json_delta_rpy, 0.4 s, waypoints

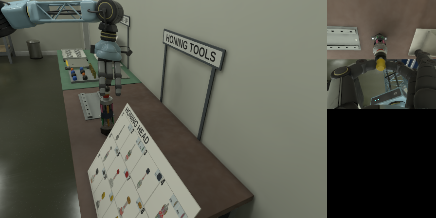R 621 -211 249, -13 3 -99, -61 -79 6, 18, tips 0 -23 157, 30 97 176, 0 18 159, -30 101 174. Camera 15 -759 580, 80 36 -48, 45 -89 9

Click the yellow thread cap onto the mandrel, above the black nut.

{"arm": {"position": {"x": 0.6, "y": -0.5, "z": -4.9}, "rotation": {"roll": -0.1, "pitch": -0.1, "yaw": 0.0}, "grip": 0.02, "thumb": {"thumb_x": 0.0, "thumb_y": 6.6, "thumb_z": -2.9}, "index": {"index_x": 0.0, "index_y": -0.4, "index_z": 0.2}, "middle": {"middle_x": 0.0, "middle_y": -10.7, "middle_z": -4.8}, "ring": {"ring_x": 0.0, "ring_y": -0.3, "ring_z": 0.2}}}
